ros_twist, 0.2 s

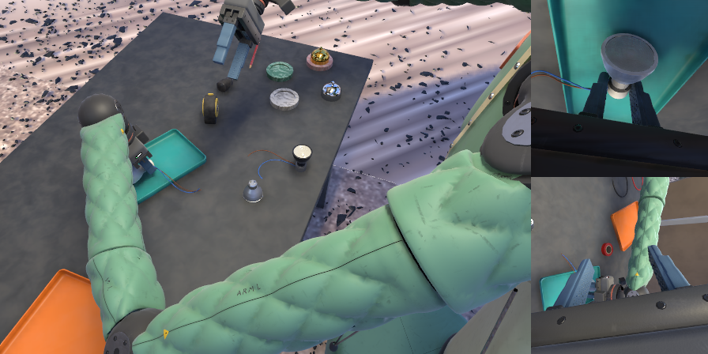R 612 49 330, -12 81 -57, -5 57 82, 70. L 805 158 31, -7 -27 -96, 96 -28 0, 27. Camera 195 592 816, 33 -55 -77, -85 -52 0

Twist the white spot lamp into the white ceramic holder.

right_twist: {linear: {x: 0.000, y: 0.000, z: 0.000}, angular: {x: 0.00, y: 0.00, z: 0.00}}
right_gripper: {position: 0.070}
left_twist: {linear: {x: 0.001, y: -0.002, z: -0.012}, angular: {x: 0.00, y: 0.00, z: 0.00}}
left_gripper: {position: 0.000}
